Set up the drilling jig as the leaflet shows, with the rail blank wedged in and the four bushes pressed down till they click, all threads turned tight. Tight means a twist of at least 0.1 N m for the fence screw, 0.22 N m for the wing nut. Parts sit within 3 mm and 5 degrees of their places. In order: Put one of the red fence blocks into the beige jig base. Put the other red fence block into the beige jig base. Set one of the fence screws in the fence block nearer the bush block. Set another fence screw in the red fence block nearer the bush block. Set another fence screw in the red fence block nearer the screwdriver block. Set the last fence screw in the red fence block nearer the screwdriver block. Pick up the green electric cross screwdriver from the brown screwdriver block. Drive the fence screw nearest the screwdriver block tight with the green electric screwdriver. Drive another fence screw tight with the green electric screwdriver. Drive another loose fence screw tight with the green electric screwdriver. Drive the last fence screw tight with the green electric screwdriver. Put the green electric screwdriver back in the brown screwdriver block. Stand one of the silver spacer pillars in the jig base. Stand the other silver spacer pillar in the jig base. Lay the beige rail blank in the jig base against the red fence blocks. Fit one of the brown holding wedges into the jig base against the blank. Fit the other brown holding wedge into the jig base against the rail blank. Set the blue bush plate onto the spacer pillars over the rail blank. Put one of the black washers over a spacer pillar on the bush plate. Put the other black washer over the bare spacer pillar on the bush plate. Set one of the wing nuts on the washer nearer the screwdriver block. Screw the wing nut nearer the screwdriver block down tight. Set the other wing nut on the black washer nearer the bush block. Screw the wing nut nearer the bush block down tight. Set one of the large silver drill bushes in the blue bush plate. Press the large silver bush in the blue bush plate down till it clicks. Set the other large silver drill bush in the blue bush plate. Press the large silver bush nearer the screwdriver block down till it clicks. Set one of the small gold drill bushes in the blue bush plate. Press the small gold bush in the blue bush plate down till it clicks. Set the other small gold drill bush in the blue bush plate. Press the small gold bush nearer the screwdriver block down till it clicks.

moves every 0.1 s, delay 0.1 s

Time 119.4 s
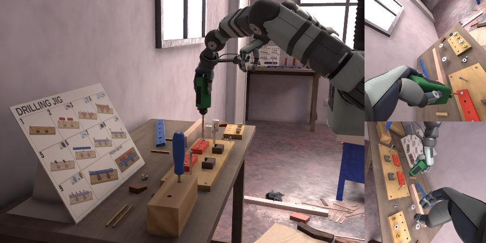C513 R566533624500600500403500475021t513522605i520557606m506556606r492534555e648505646 L522551588490599496523498403033t524484604i515436606m503440606r489445602e556489500

L502503499
L502505499
L501505499
L501506498t496463485
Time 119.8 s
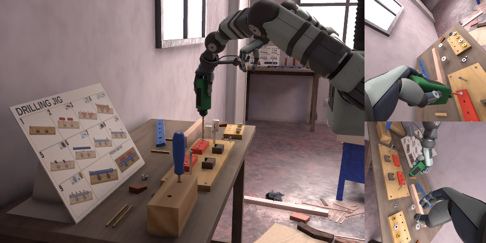C513 R566533624500600500403500475021t513522605i520557606m506556606r492534555e648505646 L522552588490599496523498403033t524484604i515436606m503440605r489445602e555490500

L501507498
L501508498
hold
L500509497
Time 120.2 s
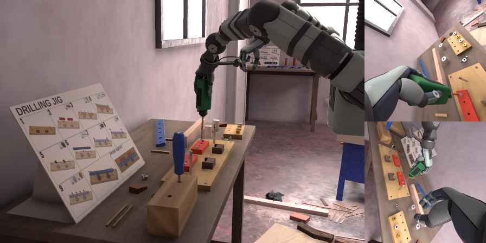C513 R567533624500600500403500475021t513522605i520557606m506556606r492534555e648505646 L523553588489599497523499403033t525484604i515437606m503441605r489446601e555490501

hold
hold
hold
hold
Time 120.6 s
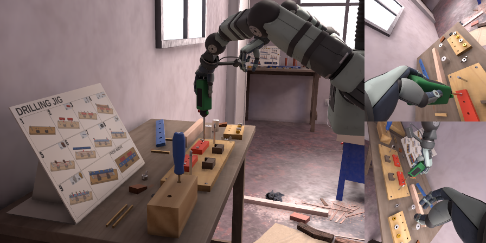C513 R567533624500600500403500475021t513522605i520557606m506556606r492534555e648505646 L523553588490599496523499403033t526484604i515437606m503441605r490446601e555490501

L501508498
L502509497
hold
hold
